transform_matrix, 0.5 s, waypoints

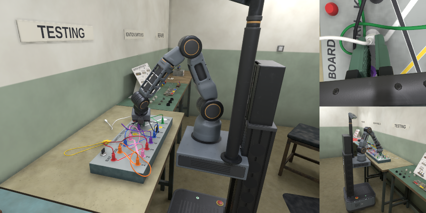R 415 27 73, 16 -49 -86, -96 -29 -1, 11. Base. Camera 35 958 532, 27 -90 -34, -96 -29 2
matrix: 0.239 -0.958 0.158 0.415 -0.826 -0.286 -0.485 0.027 0.510 -0.014 -0.860 0.073; gripper: 0.011
base: 0.000 0.000 0.000

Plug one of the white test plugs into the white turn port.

matrix: 0.240 -0.958 0.158 0.415 -0.825 -0.287 -0.487 0.028 0.512 -0.013 -0.859 0.073; gripper: 0.029
base: 0.000 0.000 -0.001
